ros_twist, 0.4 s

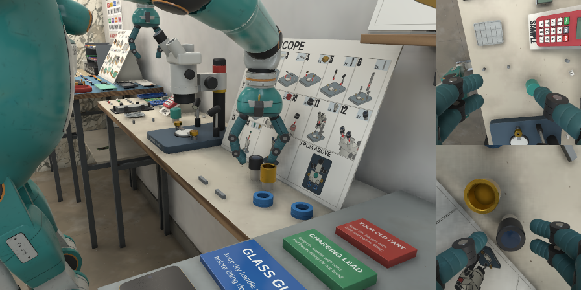R 445 -333 53, -1 0 -100, -82 57 1, 44, tips 0 -31 145, 12 30 146, -12 30 147. L 429 294 229, -1 0 -100, 98 -17 -1, 51, tips 0 35 146, 12 -34 146, -12 -33 146. Base. Camera 34 -898 305, 46 83 -31, 87 -49 0

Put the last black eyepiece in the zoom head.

right_twist: {linear: {x: 0.000, y: -0.002, z: -0.009}, angular: {x: 0.00, y: 0.00, z: 0.00}}
right_gripper: {position: 0.036}
right_thumb: {thumb_x: 0.000, thumb_y: 0.011, thumb_z: 0.000}
right_index: {index_x: 0.000, index_y: -0.012, index_z: 0.001}
right_middle: {middle_x: 0.000, middle_y: -0.011, middle_z: 0.000}
left_twist: {linear: {x: 0.000, y: 0.000, z: 0.000}, angular: {x: 0.00, y: 0.00, z: 0.00}}
left_gripper: {position: 0.052}
left_thumb: {thumb_x: 0.000, thumb_y: 0.000, thumb_z: 0.000}
left_index: {index_x: 0.000, index_y: 0.000, index_z: 0.000}
left_middle: {middle_x: 0.000, middle_y: 0.000, middle_z: 0.000}
cmd_vel: {linear: {x: 0.000, y: 0.000}, angular: {z: 0.000}}
